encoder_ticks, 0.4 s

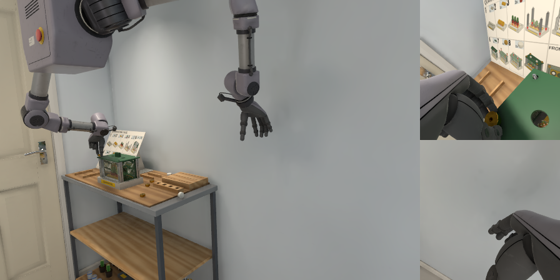R joints -65 130 103 -25 -22 154, 487 -387 319, 0 0 -100, 100 0 0, 96, tips 15 -12 123, 26 105 124, 5 106 125, -16 106 122, -40 102 103. L joints -15 29 94 -9 -74 87, 338 543 178, -1 0 -100, -24 -97 0, 19, tips 15 -29 124, 22 -63 125, 5 -63 125, -11 -40 62, -27 -38 56. Torso joints 738. Base. Camera -370 -938 453, 74 66 -14, 66 -75 -4
1309,3525,3217,1766,1794,3795,96,15,-12,123,26,105,124,5,106,125,-16,106,122,-40,102,103,1879,2382,3118,1948,1203,3039,19,15,-29,124,22,-63,125,5,-63,125,-11,-40,62,-27,-38,56,738,0,0,2048

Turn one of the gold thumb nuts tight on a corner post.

1309,3525,3217,1767,1794,3794,96,15,-12,123,26,105,124,5,106,125,-16,106,122,-40,102,103,1708,2562,3156,2192,1636,2605,4,17,-51,117,21,-51,121,5,-52,120,-11,-41,58,-27,-39,53,738,0,0,2048
